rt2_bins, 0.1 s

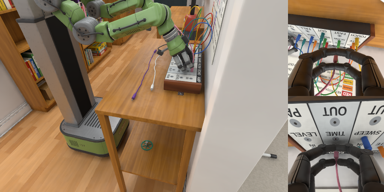R 683 -123 825, 56 0 -83, 0 100 0, 0, tips 19 -5 131, 18 4 131, -18 9 130, -18 -9 130. L 576 119 886, 75 -14 -64, 4 99 -16, 0, tips 18 5 131, 18 -4 132, -18 -8 129, -18 3 129. Base. Camera 687 -801 1183, -25 75 -61, 96 28 -4

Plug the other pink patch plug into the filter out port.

0 127 128 128 128 128 128 255 128 128 128 128 128 128 128 128 128 128 128 128 128 128 128 128 128 128 255 128 128 128 128 128 128 128 128 128 128 128 128 128 128 128
